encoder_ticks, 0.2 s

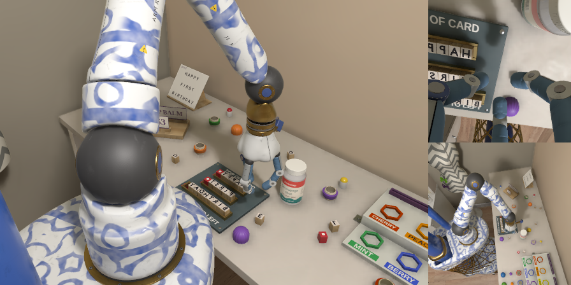R joints -24 36 -47 132 52 33 66, 382 -97 813, 0 0 -100, -64 -76 0, 29, tips 0 -23 146, 19 12 147, -19 11 146. Torso joints 508. Base. Camera -235 -273 1361, 75 34 -56, 42 -91 0
1775,2462,1518,3546,2644,2421,2801,29,0,-23,146,19,12,147,-19,11,146,508,0,0,2048

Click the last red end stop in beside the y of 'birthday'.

1878,2494,1497,3518,2658,2444,2797,28,0,-22,146,19,11,147,-19,11,146,508,0,0,2048
